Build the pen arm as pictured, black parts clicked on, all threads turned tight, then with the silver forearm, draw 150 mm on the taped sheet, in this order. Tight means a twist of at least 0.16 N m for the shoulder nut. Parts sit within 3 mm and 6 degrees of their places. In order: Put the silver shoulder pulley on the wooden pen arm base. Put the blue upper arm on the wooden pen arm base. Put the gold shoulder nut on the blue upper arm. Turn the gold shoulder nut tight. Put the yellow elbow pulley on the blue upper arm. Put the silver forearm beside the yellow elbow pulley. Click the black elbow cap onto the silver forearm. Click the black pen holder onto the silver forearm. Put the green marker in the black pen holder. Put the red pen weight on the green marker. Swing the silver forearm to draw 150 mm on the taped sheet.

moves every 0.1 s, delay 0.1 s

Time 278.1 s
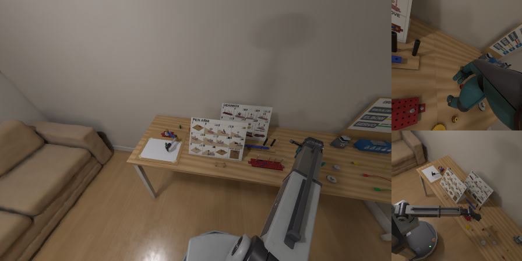C543 R685682386500600498573501569040t515520622i524575623m506575623r491531578l482532570e650629347

R560525492501503500500
R556526492501503500500
R550527493
R536527495500501499500
R520524499
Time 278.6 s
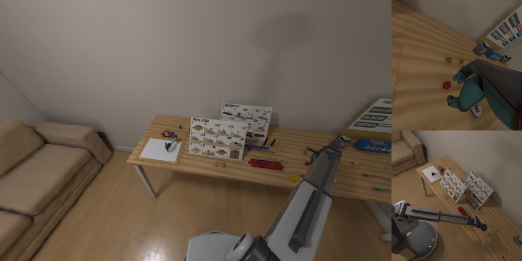C543 R711696382499600500576501566040t515520622i524575623m506575623r491531578l482532570e675641345

R507517500
R501508501
hold
hold
hold
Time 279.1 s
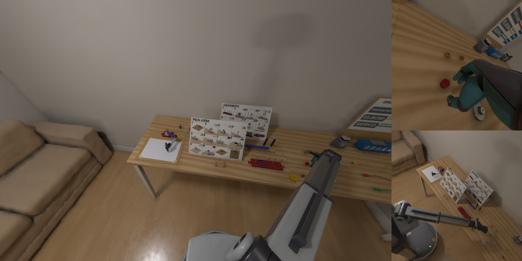C543 R713700382500600500576500565040t515520622i524575623m506575623r491531578l482532570e676645346

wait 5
R498500501
hold
hold
hold
R499503506
R499507512
